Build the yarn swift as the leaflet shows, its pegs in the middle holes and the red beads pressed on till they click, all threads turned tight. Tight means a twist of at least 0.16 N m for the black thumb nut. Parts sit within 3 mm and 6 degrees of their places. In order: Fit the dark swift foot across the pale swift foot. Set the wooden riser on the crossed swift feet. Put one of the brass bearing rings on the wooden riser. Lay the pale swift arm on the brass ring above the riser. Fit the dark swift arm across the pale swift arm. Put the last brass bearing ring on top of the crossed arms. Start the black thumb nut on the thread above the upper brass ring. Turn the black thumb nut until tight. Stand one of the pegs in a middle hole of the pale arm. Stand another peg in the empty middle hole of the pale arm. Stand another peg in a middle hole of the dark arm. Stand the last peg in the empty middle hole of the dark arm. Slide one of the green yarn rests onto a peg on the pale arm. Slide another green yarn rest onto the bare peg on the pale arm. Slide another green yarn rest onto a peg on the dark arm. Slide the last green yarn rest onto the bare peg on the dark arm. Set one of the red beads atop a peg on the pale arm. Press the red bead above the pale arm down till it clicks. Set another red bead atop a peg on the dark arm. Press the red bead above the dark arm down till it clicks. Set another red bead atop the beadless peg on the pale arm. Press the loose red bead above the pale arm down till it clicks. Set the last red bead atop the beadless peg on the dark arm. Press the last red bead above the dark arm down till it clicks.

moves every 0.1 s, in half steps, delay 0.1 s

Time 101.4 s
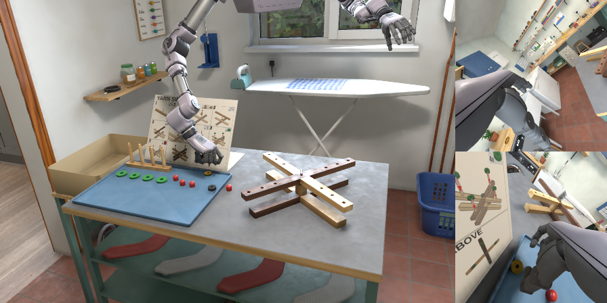C523 R466654580500600499591500459025t515519609i523574610m505544574r489540566l473537559e437547644 L659558633522591464503536593096t515512623i526395624m505394625r484394622l460398603e651523754

hold
R503500499
hold
hold
R500500500
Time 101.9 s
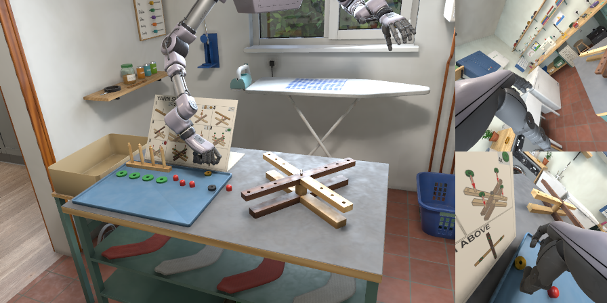C523 R464654581500600500592500461025t515519609i523574610m505544574r489540566l473537559e437547643 L659558633522591464503536593096t515512623i526395624m505394625r484394622l460398603e651523754

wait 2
R498516499
R497534501
R500544500
R500542500
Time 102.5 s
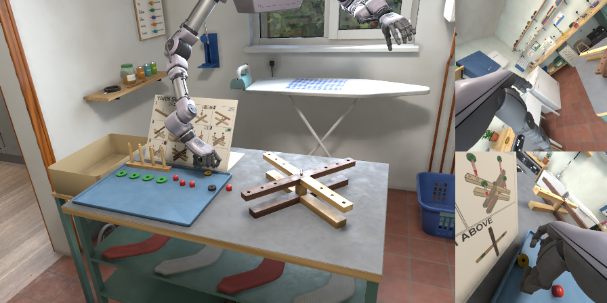C523 R463659582500600500592500461025t515519609i523574610m505544574r489540566l473537559e439549642 L659558633522591464503536593096t515512623i526395624m505394625r484394622l460398603e651523754

R500534500
R499526502
R500514500
hold
